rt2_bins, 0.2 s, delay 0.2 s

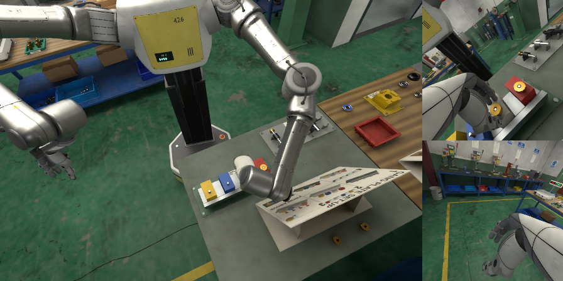R 541 -402 337, 35 -12 -93, -49 -87 -7, 51, tips 13 17 134, 26 84 135, 7 84 136, -11 43 71. L 571 176 109, 0 1 -100, 100 3 0, 33, tips 15 -26 134, 26 -75 135, 7 -76 135, -11 -43 71. Base. Camera 886 43 880, -55 3 -84, 18 98 -9

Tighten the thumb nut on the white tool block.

0 128 128 128 128 128 128 131 128 128 128 128 128 128 128 128 128 128 128 128 128 128 127 127 128 205 174 128 128 128 128 128 128 128 128 128 128 128 128 128 128 128
